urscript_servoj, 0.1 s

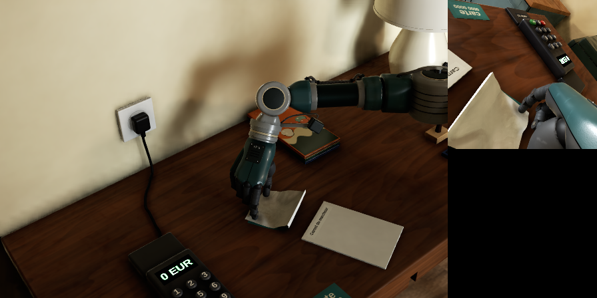R joints 83 37 -80 46 115 -74 -67, 686 -221 915, 0 0 -100, 32 95 0, 37, tips 14 11 125, 21 82 125, 6 44 74, -10 40 66, -22 39 60. Torso joints 647. Camera 579 653 1758, 15 -77 -62, -99 -15 -6
servoj([1.4458, 0.6379, -1.3969, 0.8066, 2.0108, -1.2849, -1.1769])
rq_move(156)
set_thumb([0.014, 0.011, 0.125])
set_index([0.021, 0.082, 0.125])
set_middle([0.006, 0.044, 0.074])
set_ring([-0.010, 0.040, 0.066])
set_little([-0.022, 0.039, 0.060])
set_torso([0.647])

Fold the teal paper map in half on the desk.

servoj([1.4422, 0.6364, -1.3958, 0.8033, 2.0103, -1.2830, -1.1802])
set_index([0.021, 0.083, 0.125])
set_middle([0.006, 0.043, 0.074])
set_little([-0.021, 0.039, 0.059])
